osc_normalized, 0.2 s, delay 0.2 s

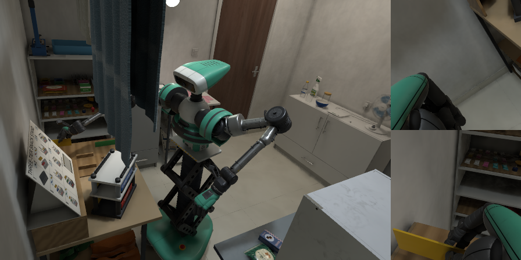R 610 -561 104, 50 -19 -84, -24 -97 8, 0, tips 15 40 124, 24 54 125, 6 54 125, -10 40 60, -21 39 54. L 292 421 175, 1 1 -100, -99 17 -1, 0, tips 21 -44 80, 18 -47 124, 6 -44 74, -10 -40 66, -22 -38 60. Base. Camera 891 955 1014, -60 -64 -47, -77 63 13

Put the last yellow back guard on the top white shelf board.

[-0.045, 0.105, 0.042, 0.000, 0.001, 0.048, 1.00, 0.000, 0.000, 0.000, 0.000, 0.000, 0.000, 0.000, 0.000, 0.000, 0.000, 0.000, 0.000, 0.000, 0.000, 0.000, 0.000, 0.000, 0.000, 0.000, 0.000, 0.000, 1.00, 0.000, 0.000, 0.000, 0.000, 0.000, 0.000, 0.000, 0.000, 0.000, 0.000, 0.000, 0.000, 0.000, 0.000, 0.000, 0.000, 0.000, 0.000]
